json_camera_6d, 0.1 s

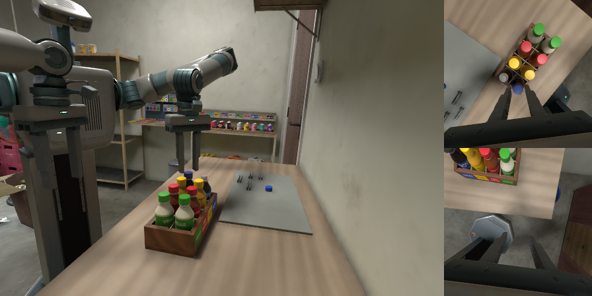R -367 69 502, -4 97 24, -22 22 -95, 60. L -105 61 680, -3 97 23, -84 10 -53, 37. Base. Camera 1180, 4 -97 -24
{"right": {"position": [-0.367, 0.069, 0.502], "rotation": [0.975, 0.088, -0.202, -0.217, 0.223, -0.950], "gripper": 0.060}, "left": {"position": [-0.105, 0.061, 0.680], "rotation": [0.539, 0.213, -0.815, -0.842, 0.098, -0.531], "gripper": 0.037}, "base": [0.000, 0.000, 0.000]}

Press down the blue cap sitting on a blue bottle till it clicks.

{"right": {"position": [-0.367, 0.069, 0.502], "rotation": [0.975, 0.088, -0.202, -0.217, 0.224, -0.950], "gripper": 0.060}, "left": {"position": [-0.105, 0.070, 0.683], "rotation": [0.539, 0.212, -0.815, -0.842, 0.098, -0.531], "gripper": 0.037}, "base": [0.000, 0.000, 0.000]}
